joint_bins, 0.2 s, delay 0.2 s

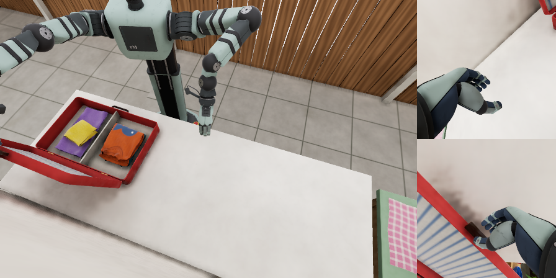R joints 119 12 23 23 47 -45 -40, 703 -347 453, 0 1 -100, 96 -29 0, 28, tips 12 19 104, 18 60 106, 3 60 105, -11 60 102. L joints 145 63 30 123 48 15 -39, 473 313 279, 0 0 -100, -100 -1 0, 44, tips 13 -11 104, 18 -68 105, 3 -68 105, -10 -68 102. Torso joints 840. Base. Camera 972 368 1082, -48 -3 -87, -6 100 0

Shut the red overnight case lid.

124 126 119 125 119 120 137 88 128 128 128 128 128 128 128 128 128 128 128 128 128 128 128 128 128 128 128 139 128 128 128 128 128 128 128 128 128 128 128 128 128 128 128 128
